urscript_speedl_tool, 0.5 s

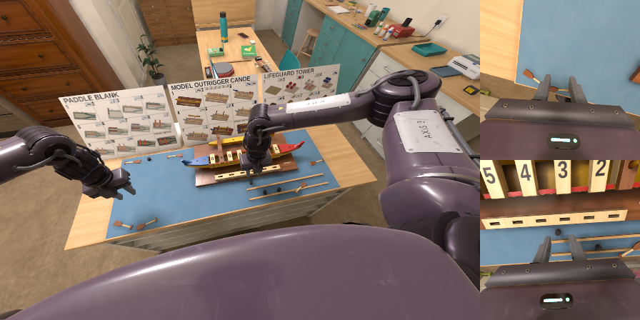R 56 592 320, 0 100 0, 98 0 21, 34. L -413 556 213, 0 100 0, 90 0 43, 34. Base. Camera 683, 0 84 54, 100 0 0

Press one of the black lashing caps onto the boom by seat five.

speedl(in_tool([-0.016, -0.010, 0.056, 0.00, 0.00, 0.00]), a=5) # right
rq_move(176) # right
speedl(in_tool([0.000, 0.000, 0.000, 0.00, 0.00, 0.00]), a=5) # left
rq_move(176) # left
set_base([0.000, 0.000, 0.000])
